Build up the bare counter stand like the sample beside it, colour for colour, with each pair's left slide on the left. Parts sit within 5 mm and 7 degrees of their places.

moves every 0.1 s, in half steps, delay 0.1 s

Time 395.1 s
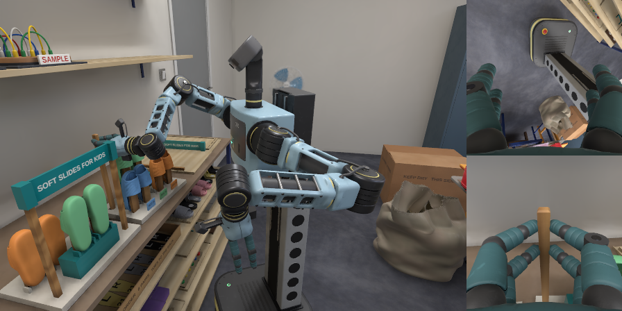C522 R382579475405508531531499595008t518488630i519512630m481512630r481488631e445540525 L502615391502592539467464587112t519566631i519434631m481434631r481566631e573578393

hold
hold
R499504503
R496500502
hold
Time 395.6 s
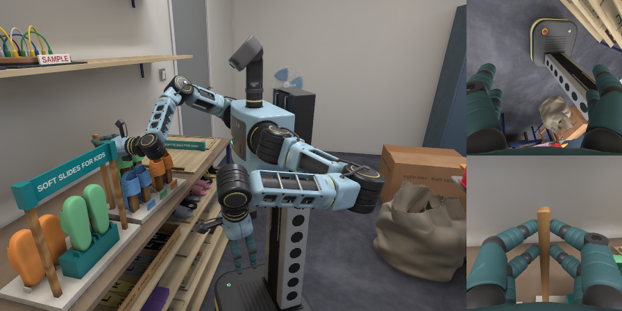C522 R382579474405508531531499595008t519488631i519512630m481512630r481488631e445540525 L502615391502592539467464587112t519566631i519434631m481434631r481566631e573578393

R497500504
R497498504
R500498504
R501496506
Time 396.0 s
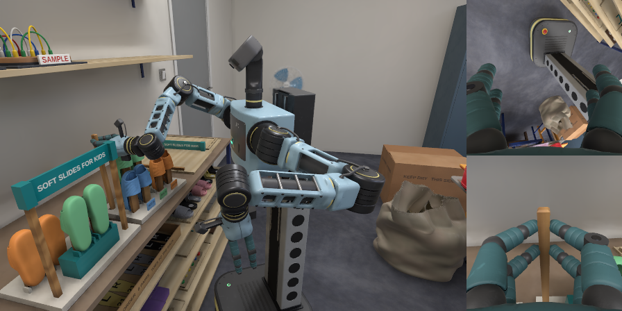C522 R381579474405508531531499595008t518487631i519512630m481512630r481488630e445540525 L502615391502592539467464587112t519566631i519434631m481434631r481566631e573578393

R499496507
R499498507
R500502504
R502504504
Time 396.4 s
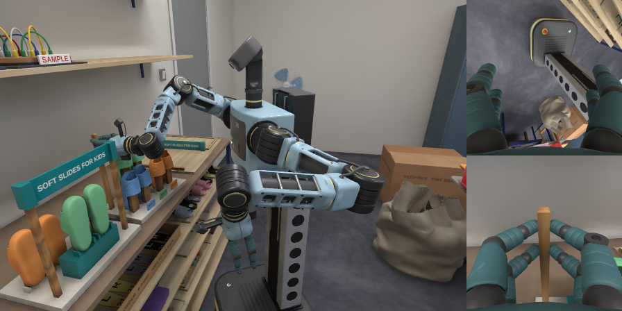C522 R381579475405508531531499595008t518488630i519512630m481512630r481488631e445540526 L502615391502592539467464587112t519566631i519434631m481434631r481566631e573578393

R501506502
R501506502
hold
R503504501
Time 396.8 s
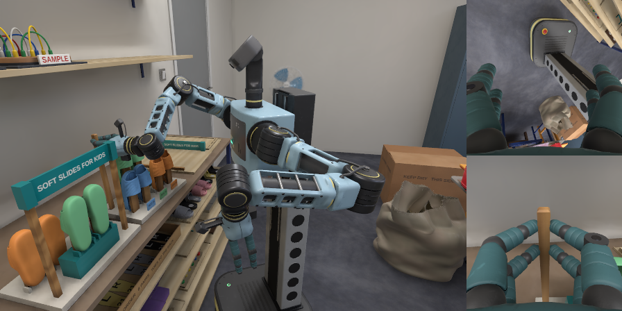C522 R381579475405508531531499595008t519488631i519512630m481512630r481488631e445540525 L503615391502592539467464587112t519566631i519434631m481434631r481566631e573578393

R501502502
R498500505
hold
hold
R503498505
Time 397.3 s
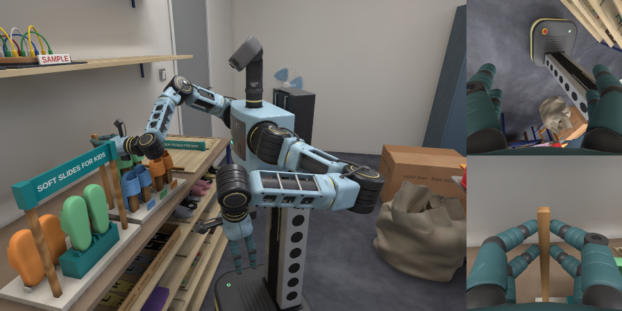C522 R381579475405508531531499595008t519488630i519512630m481512630r481488631e445540526 L502615391502592539467464587112t519566631i519434631m481434631r481566631e573578393

hold
R504496507
hold
R502498508
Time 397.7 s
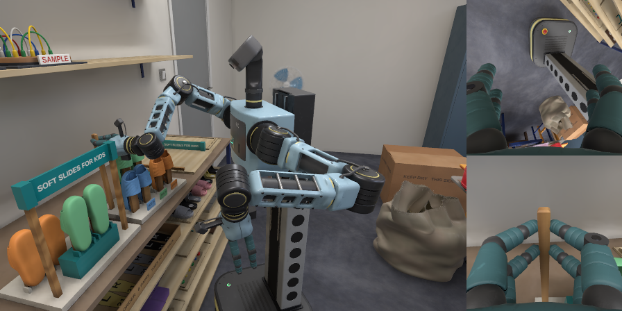C522 R381579475405508531531499595008t518488630i519512630m481512630r481488631e445540526 L502615391502592539467464587112t519566631i519434631m481434631r481566631e573578393

R503502505
R502504504
R501506502
R501506502
